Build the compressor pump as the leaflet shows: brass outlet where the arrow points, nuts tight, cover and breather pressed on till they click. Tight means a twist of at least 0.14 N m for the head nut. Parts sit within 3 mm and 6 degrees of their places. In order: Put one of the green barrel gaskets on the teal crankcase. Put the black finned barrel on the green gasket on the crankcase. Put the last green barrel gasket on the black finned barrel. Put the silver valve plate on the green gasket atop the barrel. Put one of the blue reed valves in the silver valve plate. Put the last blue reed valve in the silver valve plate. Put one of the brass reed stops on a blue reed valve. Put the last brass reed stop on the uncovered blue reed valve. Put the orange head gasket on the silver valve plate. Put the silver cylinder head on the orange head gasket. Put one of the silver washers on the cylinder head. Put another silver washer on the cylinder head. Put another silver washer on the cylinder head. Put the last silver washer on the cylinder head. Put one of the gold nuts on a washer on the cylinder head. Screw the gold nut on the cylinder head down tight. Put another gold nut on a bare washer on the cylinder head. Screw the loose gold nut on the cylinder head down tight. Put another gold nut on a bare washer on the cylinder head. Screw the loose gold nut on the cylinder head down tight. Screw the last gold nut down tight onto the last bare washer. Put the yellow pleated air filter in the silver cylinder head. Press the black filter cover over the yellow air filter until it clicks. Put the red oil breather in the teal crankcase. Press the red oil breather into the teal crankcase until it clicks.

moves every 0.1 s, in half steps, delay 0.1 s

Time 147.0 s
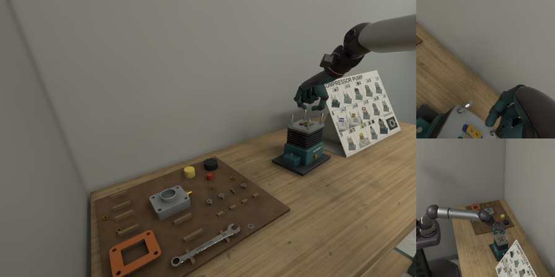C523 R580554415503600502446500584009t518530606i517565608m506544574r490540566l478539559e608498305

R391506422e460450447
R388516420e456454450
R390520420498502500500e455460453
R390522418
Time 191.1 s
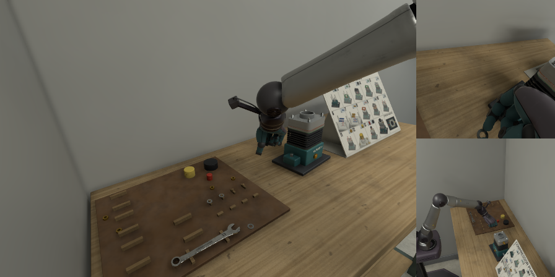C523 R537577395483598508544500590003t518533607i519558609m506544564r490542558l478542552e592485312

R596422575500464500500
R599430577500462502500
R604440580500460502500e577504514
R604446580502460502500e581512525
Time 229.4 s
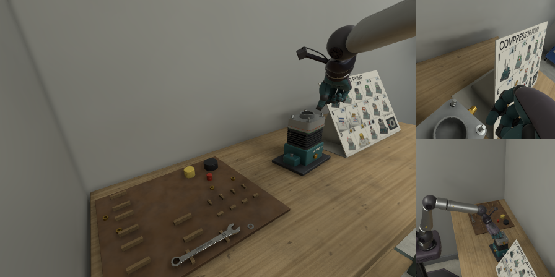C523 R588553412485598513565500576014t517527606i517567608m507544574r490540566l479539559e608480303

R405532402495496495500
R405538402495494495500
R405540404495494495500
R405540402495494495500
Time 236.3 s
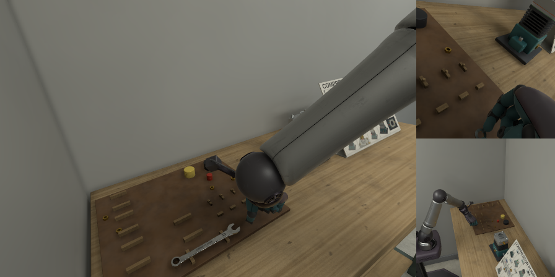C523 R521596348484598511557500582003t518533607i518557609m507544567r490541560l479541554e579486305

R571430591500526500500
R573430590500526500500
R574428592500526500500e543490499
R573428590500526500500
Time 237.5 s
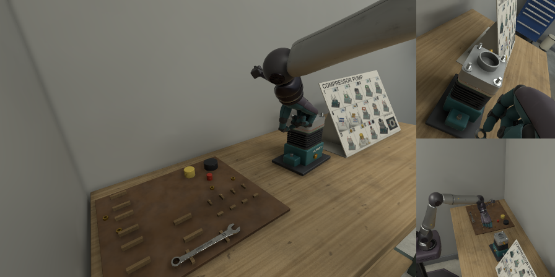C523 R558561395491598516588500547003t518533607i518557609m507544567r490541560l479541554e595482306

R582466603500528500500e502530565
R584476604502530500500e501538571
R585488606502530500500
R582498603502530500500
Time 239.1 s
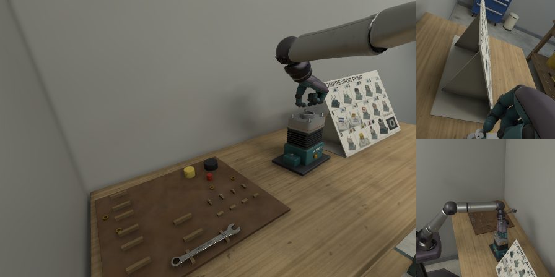C523 R585556429497598519599500515003t518533607i518557609m507544567r490541560l479541554e594498331

R502506498
R502512498502500500500
R502516498
R502514498
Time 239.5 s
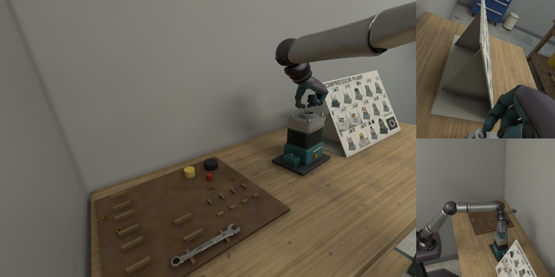C523 R585557429497598519599500515003t518533607i518557609m507544567r490541560l479541554e594498331

R500508498
hold
hold
hold
R503500497
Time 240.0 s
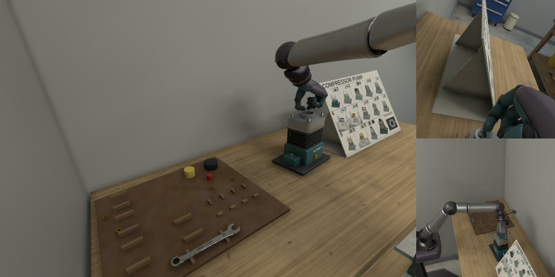C523 R585559429497598520599500515003t518533607i518557609m507544567r490541560l479541554e594498331

hold
hold
R504500499
R502500500
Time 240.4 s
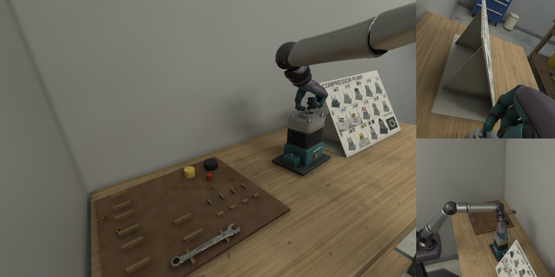C523 R585559429497598520599500515003t518533607i518557609m507544567r490541560l479541554e594498331

R500500500
hold
hold
hold
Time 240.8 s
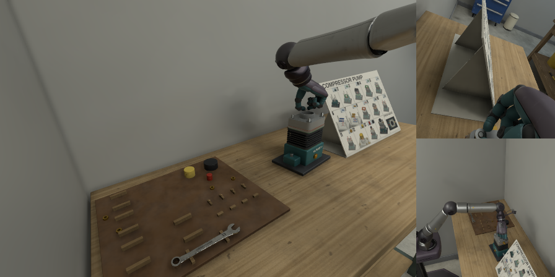C523 R585559429497598520599500515003t518533607i518557609m507544567r490541560l479541554e594498331

R499500496
hold
R501500496
R502500498
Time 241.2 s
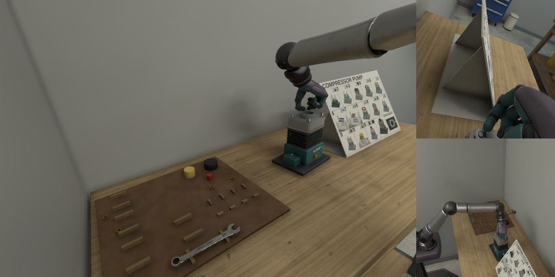C523 R585559429497598520599500515002t518533607i518557609m507544567r490541560l479541554e594498331

R502500500
Rt499502498i501497498
R500498500m500500501
hold
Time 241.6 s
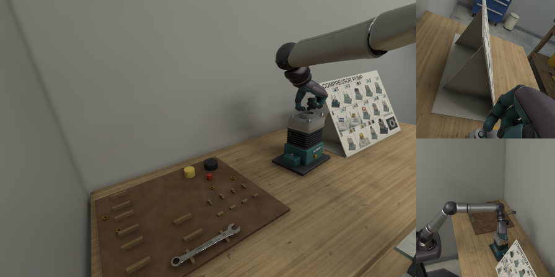C523 R585559429497598520599500515002t517533607i518557609m507544567r490541560l479541554e594498331

R500498498
R500500498
R502500498
R502500498
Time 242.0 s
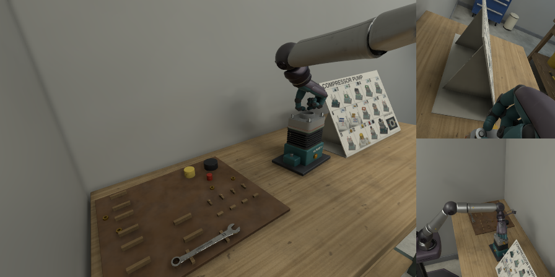C523 R585559429497598520599500515002t517534606i519558609m507544568r490541560l479541554e594498331

hold
hold
R502508498
R502516498
hold
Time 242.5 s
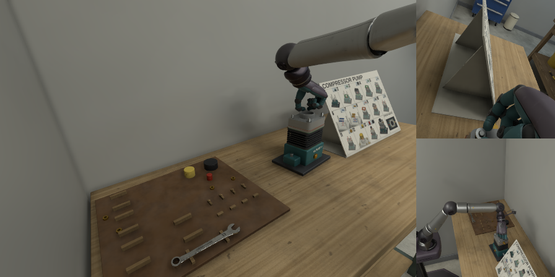C523 R585560429497598520599500515002t517534606i519558609m507544568r490541560l479541554e594498331

hold
hold
hold
Rt500501500i500498499
Rt500501500i500499500
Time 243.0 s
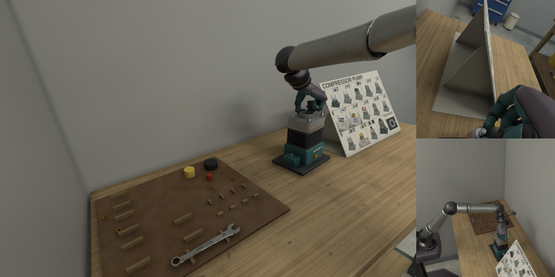C523 R585562429497598520599500515002t517534606i519558609m507544568r490541560l479541554e594498331

Rt500498500i500502500
Rt500495500i500505500
Rt500493501i499509499m500500502r500500502l500499501
Rt500497500i499506499m500499504r500499503l500500502
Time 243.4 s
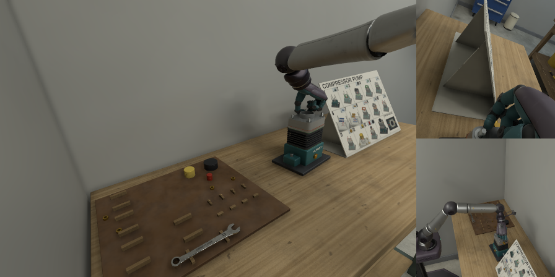C523 R585562429497598520599500515007t517530606i518561609m507544568r490541560l479541554e594498331

Rt500499500m500499504r500499504l500500503
Rm500500503r500500502
Rm500500502r500500502l500500502
Rr500500502
hold
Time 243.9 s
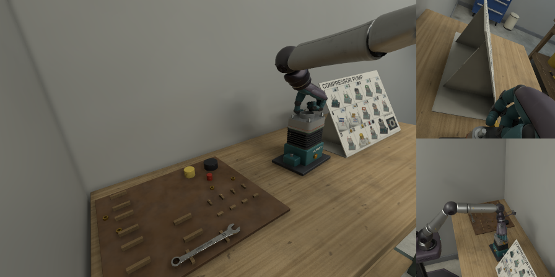C523 R585562429497598520599500515011t517528607i518566608m507543574r490540565l478540558e594498331

hold
R502484500l501499501
R500468498
R495448495500494500500
R485442489498488500500
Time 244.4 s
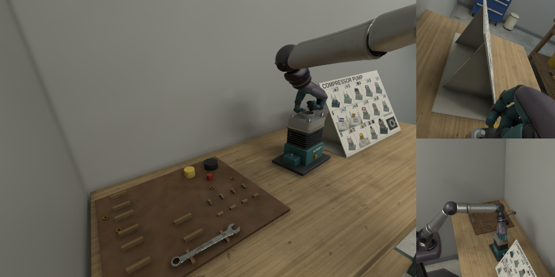C523 R585560429497598520599500515011t517528607i518566608m507543574r490540566l479539559e594498331

R466450477496474501500e509476476
R445468465496464499500e509470467
R428490454494454499500
R419508450495452497500
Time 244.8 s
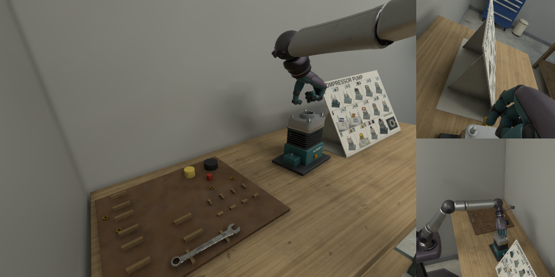C523 R580552427495598518596500527011t517528607i518566608m507543574r490540566l479539559e595494327

R415520449493450497500
R415528449495452497500
R415534449493452497500
R417538449495452497500
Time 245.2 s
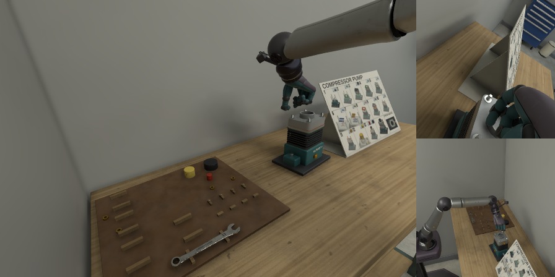C523 R566554418493599512585500553011t517528607i518566608m507543574r490540566l479539559e595490321

R415544447495450497500
R417546449495450495500e498496490
R415548449495450495500e495500497
R415550449497452495500e492504502
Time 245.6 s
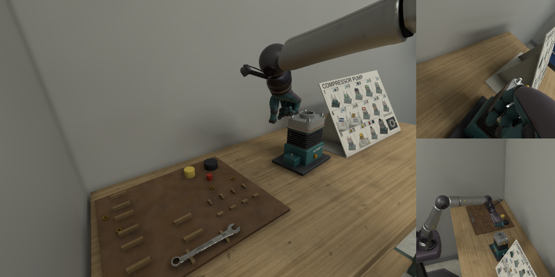C523 R551562410492599507566500575011t517528607i518566608m507543574r490540566l479539559e594488317

R415552449497452495500
R415552447497452495500
R415552449497452495500
R415552449497452497500
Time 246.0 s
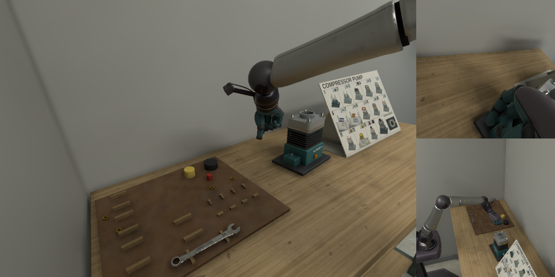C523 R536570401495600503542500591011t517528607i518566608m507543574r490540566l479539559e592488317

R417552449499452496500
R417550449499452494500
R417550449499452494500
R424544453499456494500e476520520
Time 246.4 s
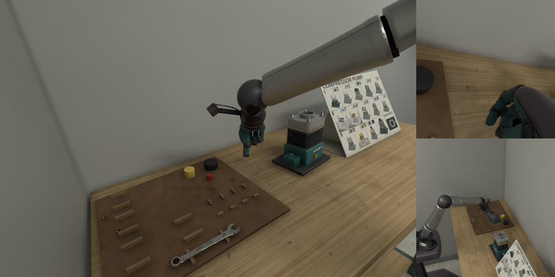C523 R521580393497600500515500599011t517528607i518566608m507543574r490540566l479539559e588490319

R450532466500470498500e485514516
R476514483
hold
hold
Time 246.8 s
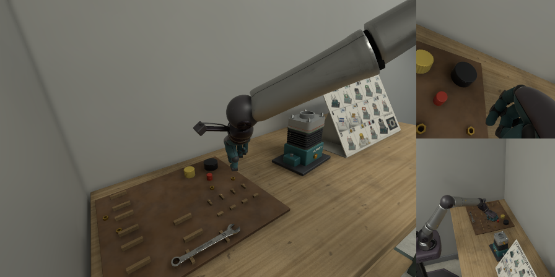C523 R511586387500600499494501600011t517528607i518566608m507543574r490540566l479539559e585493321

R504498499500500500500
hold
R506508507
R506524519500502500500
R509540531502504500500
R510548537502506500500
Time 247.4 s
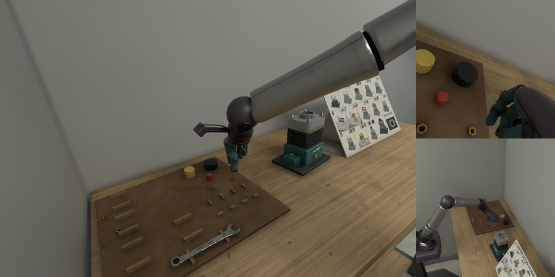C523 R511588388500600499495501600011t517528607i518566608m507543574r490540566l479539559e583494323

R509548531502506500500
R507546521
R504544509
R503542505
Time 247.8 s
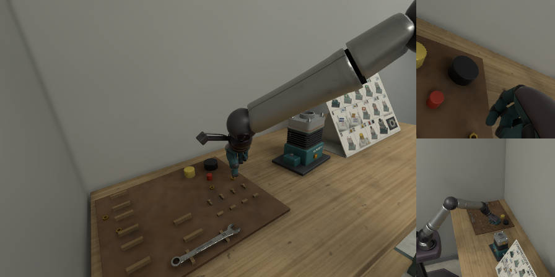C523 R512596393501600500497500600011t517528607i518566608m507543574r490540566l479539559e581498326

R502538502
R502530500
R502520500
R502510498
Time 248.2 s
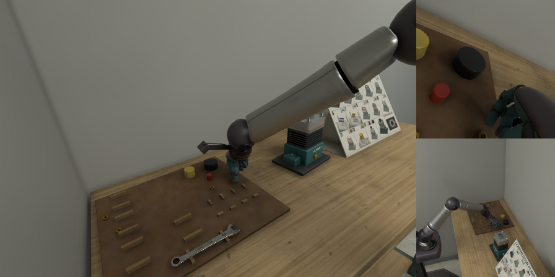C523 R513602394501600500498500600011t517528607i518566608m507543574r490540566l479539559e578500328

Re504504507
hold
hold
hold
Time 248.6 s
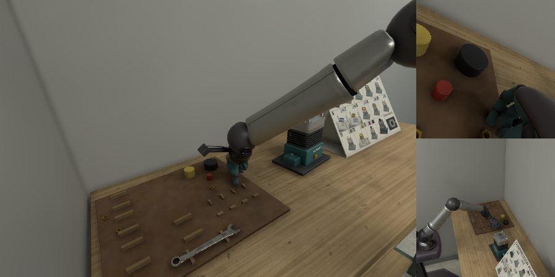C523 R512604394501600500498500600011t517528607i518566608m507543574r490540566l479539559e578501329

Rt500505500i500495500
hold
hold
Ri500495500
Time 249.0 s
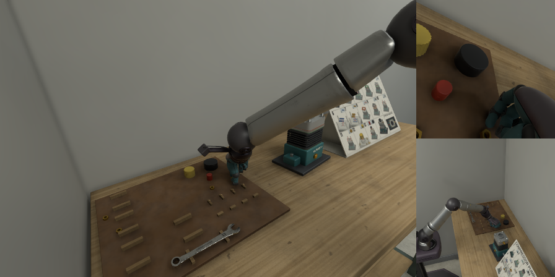C523 R512604394501600500498500600006t517532607i518562607m507543574r490540566l479539559e578501329

hold
Rt500502500i500495501
Rt500503500i500500501
Rt500500499i500499499
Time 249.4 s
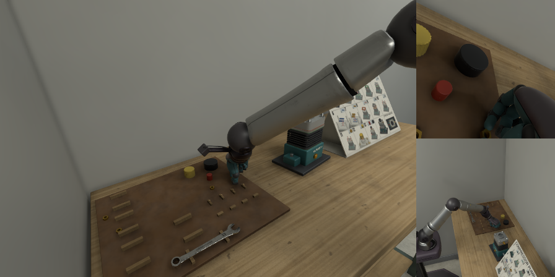C523 R512604394501600500498500600002t517533607i518559608m507543574r490540566l479539559e578501329

Rt501501498i501497498m500500499r500500499l500500499
Rt501504497i501494497m500500497r500500497l500500497
R502498500
R502494500t501505498i501494498m500500497r500500497l501501497
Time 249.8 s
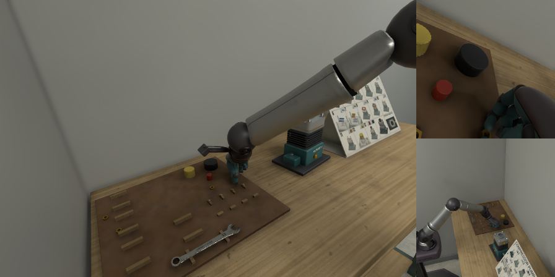C523 R512604394501600500498500600002t518534606i518558607m507543571r490540563l479539557e578501329

R502486500m500500497r500500497
R502476500t500506498m500500497l501501498
R502470500i501494497m500500497r500500497l500500498
R504474499
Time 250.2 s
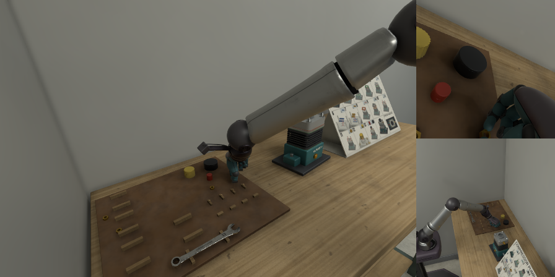C523 R512602394501600500498500600002t518534606i519558608m507543568r490540561l479541554e579500329

Rm500500497r500501497l500500498
hold
hold
Rt501506497m500501498r500501499l500501499
hold
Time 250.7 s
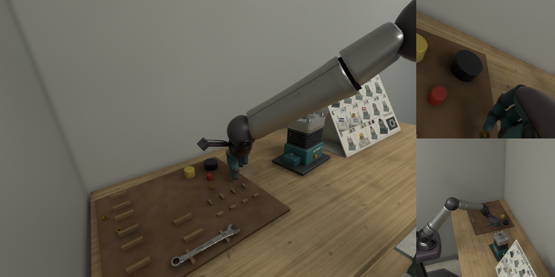C523 R513599394501600500498500600002t517534606i518558608m507543565r490541558l479541552e580499328

hold
R502498502m500501499r499501499
hold
hold
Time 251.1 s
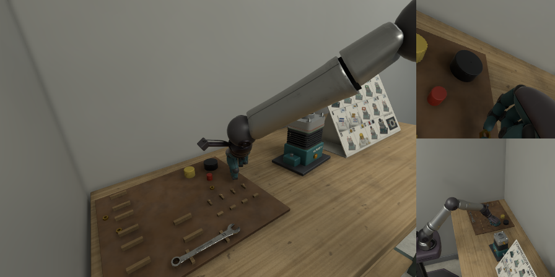C523 R513599394501600500498500600002t518534606i518558608m507545563r490542557l478541551e580499328

hold
R523472511500492502500
R546444523500484502500
R569414534500474502500
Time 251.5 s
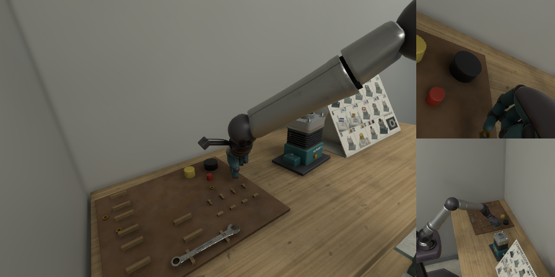C523 R515596396500600501494500600003t518534606i518558608m507545562r490542556l478542551e583497327

R578402538498470500500
R581396542500466500500e603468485
R583396543500466500500e604478489
R585396543500466500500e605486491
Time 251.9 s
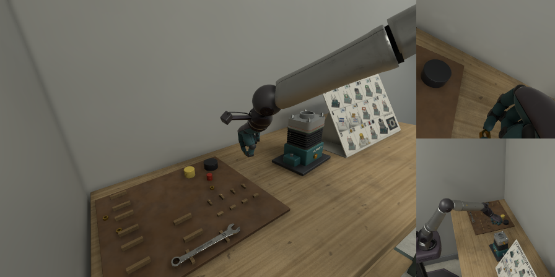C523 R527581401500600500478500598003t518534606i518558608m507545562r490542556l478542551e595492324

R585398543498466500500
R590404546498464500500
R595414551500462500500
R604428555500458502500
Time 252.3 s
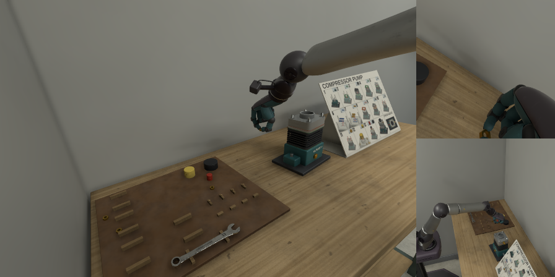C523 R541565409500600500459500591003t518534606i518558608m507545562r490542556l478542551e613490323

R611444557500456502500e605546532
R618462560498454500500e604564545
R620478562500452500500
R620492562500452500500
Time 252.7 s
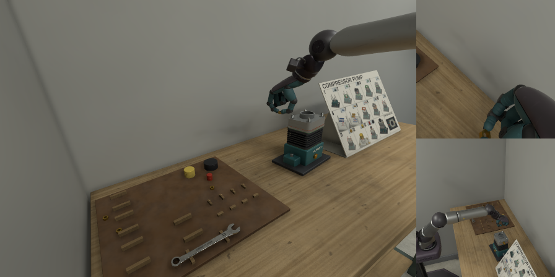C523 R560555419500600500437500578003t518534606i518558608m507545562r490542556l478542551e630496327

R620500562500452500500
R609504556500456500500
R592506545500464500500
R557506528500476500500
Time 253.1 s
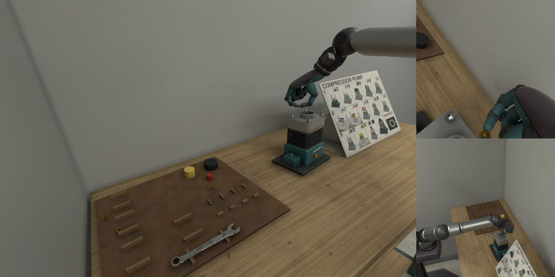C523 R580555429500600500419500558002t518534606i518558608m507545562r490542556l478542551e642510335

hold
R506500501
hold
hold
hold
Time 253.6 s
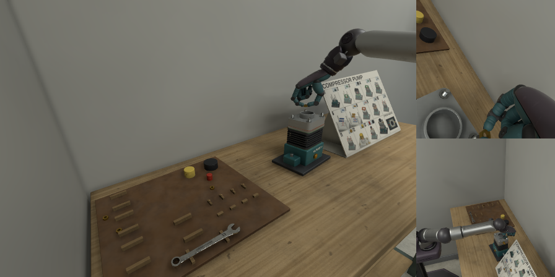C523 R585556432500600499415500552003t518534606i518558608m507545562r490542556l478542551e643515339

hold
hold
R497496497
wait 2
R499498496
hold
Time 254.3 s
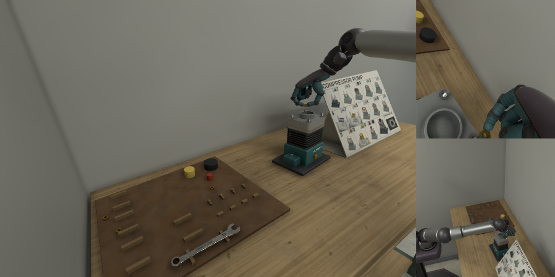C523 R585556431500600499415500552003t518534606i518558608m507545562r490542556l478542551e643515339

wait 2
R499508496
R499516496
R499520496
R502516498
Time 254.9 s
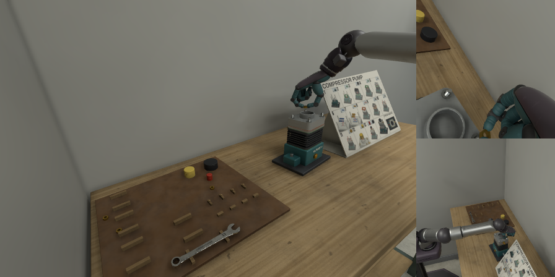C523 R585558431500600499415500552003t518534606i518558608m507545562r490542556l478542551e643515339

R500512498
R500512498t500505498i501493496r500501499
hold
hold
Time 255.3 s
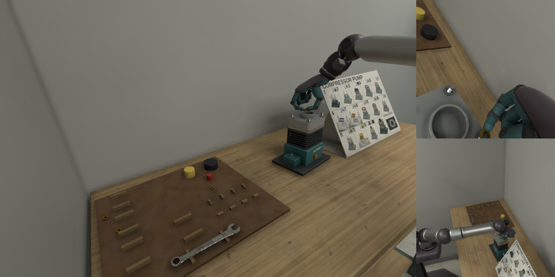C523 R585560431500600499415500552003t518534606i518557608m507545562r490542556l478542551e644516339

hold
Rt500504498i501495497
Rt500501499i500498499
Rt500499500i500501500
Rt500496501i500503500
Rt500496501i499504500
Rt500497500
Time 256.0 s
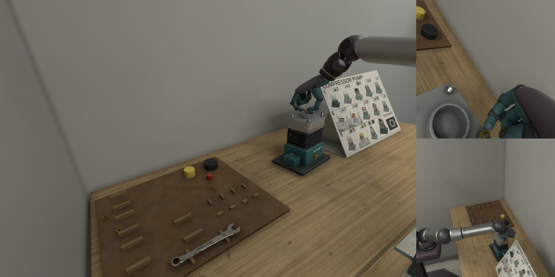C523 R585560431500600499415500552006t517531607i518559608m507545562r490543556l478542551e644516339

Rt500500499i500503500m500499504r500499504l500499502
Rt500501499i500502500m500498507l501498505
R501498494m500499508r500497504l500499504
R506500480t500501500m499500506r500499505
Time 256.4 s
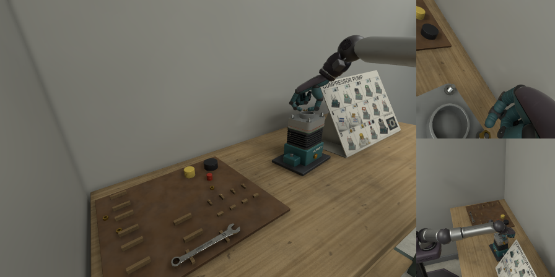C523 R585561431500600499415500552008t517530606i518563608m507543568r490541560l478540555e644516339

R512504471m499500505r500499505l500500502e528494479
R515502482r500501503
R513502503r500500502
R517500521l500500502
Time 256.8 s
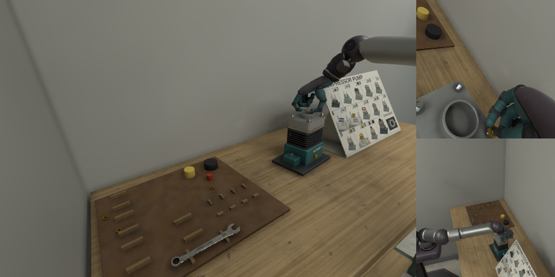C523 R586561428500600500415500552008t518531607i518564608m506543574r490540564l478540557e647515336

R518500527r500500501
R501500531i500497499r500500501l501500501
R477500528
R465498510i500497499l501499501
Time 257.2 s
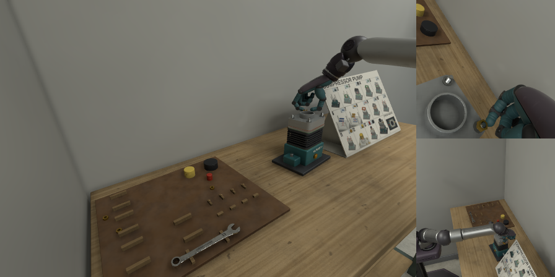C523 R587561433500600499415500552008t517531607i518564608m506543574r490540566l478540559e645517339

R471498488502500500500i500499500
R480498474i500501500
R481498467
R496498464t503501499
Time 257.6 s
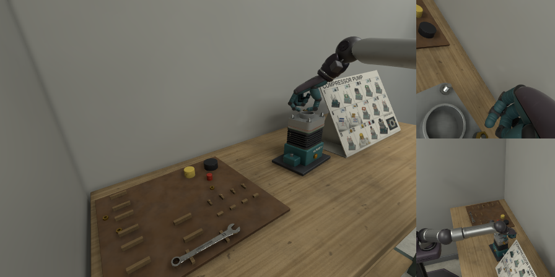C523 R584561432500600500415500552008t515530607i518563608m506543574r490540566l479539560e643517340

R517498466
R531498485t502502498
R530498506t501501500
R521498520t499500500
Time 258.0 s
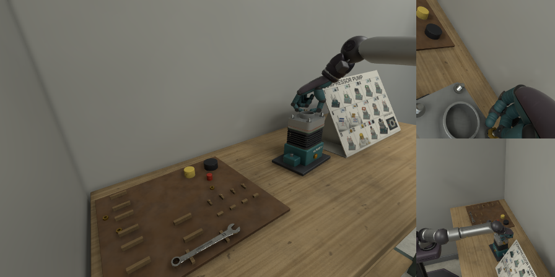C523 R586561428500600500414500552008t518531606i518565608m506543574r490540566l479539560e647515336

R518500527i500498500
R501500531
R477500528i500496499
R465498510
